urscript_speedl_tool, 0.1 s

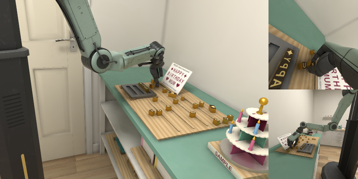R 164 415 1150, 28 96 4, -3 -3 100, 8, tips 19 37 149, 21 74 151, 8 53 89, -13 48 80. Base. Camera 452, 2 38 93, 100 -6 0

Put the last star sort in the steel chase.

speedl(in_tool([-0.012, 0.002, -0.043, 0.00, 0.00, 0.00]), a=5)
rq_move(255)
set_thumb([0.000, 0.015, -0.003])
set_index([-0.001, -0.017, -0.001])
set_middle([0.000, 0.000, 0.000])
set_ring([0.000, 0.000, 0.000])
set_base([0.000, 0.000, 0.00])
